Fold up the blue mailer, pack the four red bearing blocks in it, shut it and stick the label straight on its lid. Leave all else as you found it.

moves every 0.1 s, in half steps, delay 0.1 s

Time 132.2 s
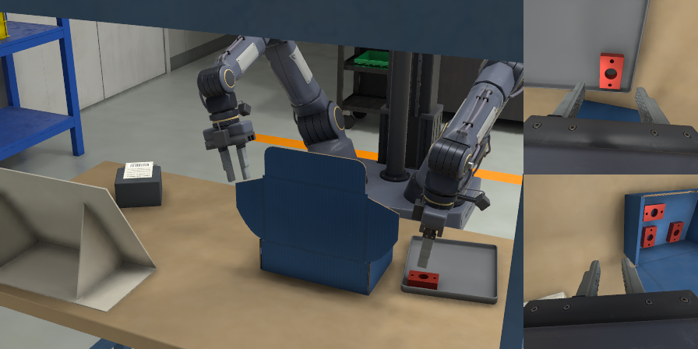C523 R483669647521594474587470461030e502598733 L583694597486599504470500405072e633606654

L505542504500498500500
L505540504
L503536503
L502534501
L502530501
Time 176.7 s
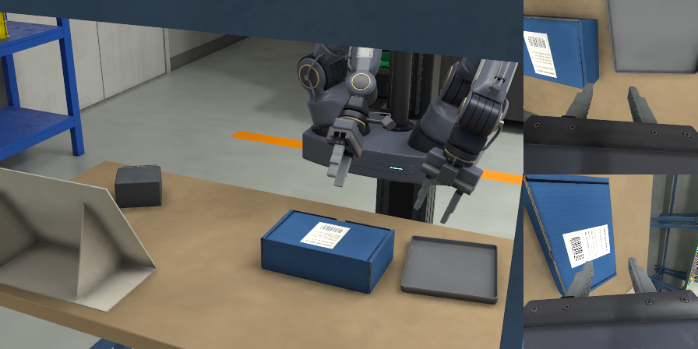C523 R537663629469573439467432435050e569562717 L584669597466594502583531453050e637570652

done
